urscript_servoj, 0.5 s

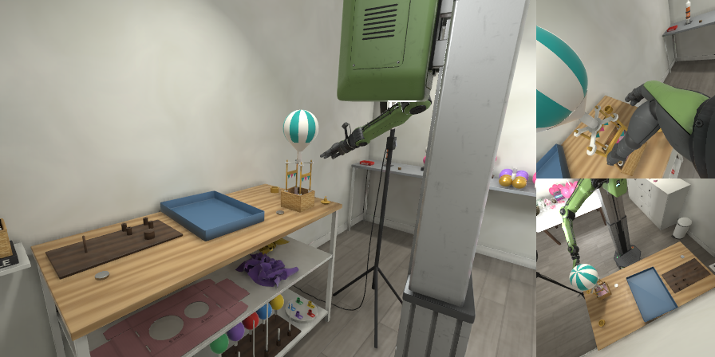R joints -24 64 67 1 151, 429 -644 290, 78 29 -55, 25 -96 -15, 96, tips 15 -12 123, 24 106 124, 7 106 125, -10 40 66. Torso joints 939. Base. Camera -93 656 521, 53 -81 -25, -83 -55 1
servoj([-0.4176, 1.1244, 1.1685, 0.0106, 2.6388])
rq_move(0)
set_thumb([0.015, -0.012, 0.123])
set_index([0.024, 0.106, 0.124])
set_middle([0.007, 0.106, 0.125])
set_ring([-0.010, 0.040, 0.066])
set_torso([0.939])
set_base([0.000, 0.000, 0.0000])

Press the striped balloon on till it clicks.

halt
